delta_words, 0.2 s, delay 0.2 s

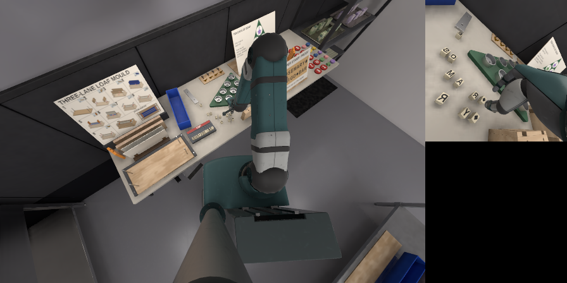R 126 823 568, 11 99 2, -21 0 98, 15, tips 15 26 124, 16 68 126, 7 44 74. Base. Head -3 68. Camera 893, 0 93 37, 100 0 0

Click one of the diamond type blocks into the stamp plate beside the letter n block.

R right 5 down 17 away 4 tipaway 0 close 1t500500500i500500500m499500500 B500500500
